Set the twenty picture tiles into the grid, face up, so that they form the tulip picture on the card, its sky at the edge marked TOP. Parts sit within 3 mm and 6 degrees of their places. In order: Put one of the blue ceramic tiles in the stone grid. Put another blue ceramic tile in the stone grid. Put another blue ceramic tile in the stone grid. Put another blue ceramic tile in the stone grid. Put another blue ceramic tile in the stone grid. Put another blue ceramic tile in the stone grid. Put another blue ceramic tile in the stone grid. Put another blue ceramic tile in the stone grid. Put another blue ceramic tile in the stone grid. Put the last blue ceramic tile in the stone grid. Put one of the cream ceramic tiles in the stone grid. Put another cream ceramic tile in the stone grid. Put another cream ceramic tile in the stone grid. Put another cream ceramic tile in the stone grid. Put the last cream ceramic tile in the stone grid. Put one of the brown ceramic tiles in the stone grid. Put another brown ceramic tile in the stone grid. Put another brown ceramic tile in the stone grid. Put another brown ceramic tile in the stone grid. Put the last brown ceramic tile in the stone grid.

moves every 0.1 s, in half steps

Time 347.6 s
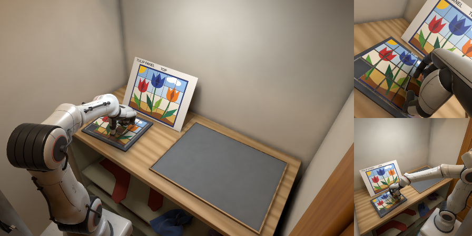C539 R433704476489599504535500594025t524534655i524596657m509564589r485561580l469559572e427602344

R403502526500510503500
R400502526500510503500
R397502527502510501500
R404502525502510501500
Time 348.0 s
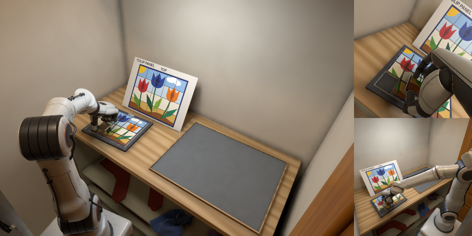C539 R411704482490599505543499591025t524534655i524596657m509564589r485561580l469559572e429601351

R411504523500510503500
R427510520500508503500
R446514515500504503500
R467514509500502503500
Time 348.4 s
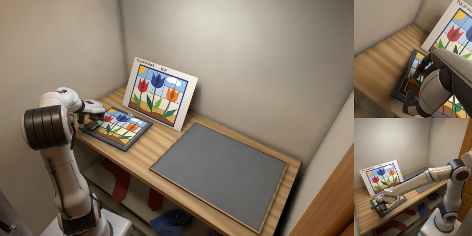C539 R397706485490599506547500588025t524534655i524596657m509564589r485561580l469559572e426601361

R483514504
hold
R500504500
hold
